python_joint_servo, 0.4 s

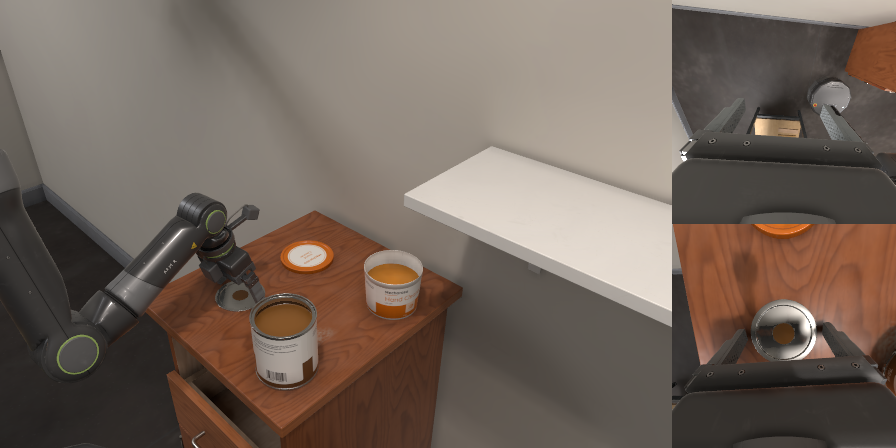R joints 2 15 112 16 -97 2, 451 -291 17, 29 3 -96, 8 -100 0, 110. L joints -52 146 23 -17 104 138, 471 642 530, 0 0 -100, 0 -100 0, 110. Torso joints 855. Camera -31 -1058 723, 59 61 -53, 71 -70 -1
right.servo_j([0.042, 0.257, 1.960, 0.274, -1.691, 0.034])
right.gripper.move(0.110)
left.servo_j([-0.900, 2.555, 0.405, -0.294, 1.813, 2.417])
left.gripper.move(0.110)
torso.move(0.855)

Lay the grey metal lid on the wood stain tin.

right.servo_j([0.038, 0.253, 1.954, 0.270, -1.677, 0.029])
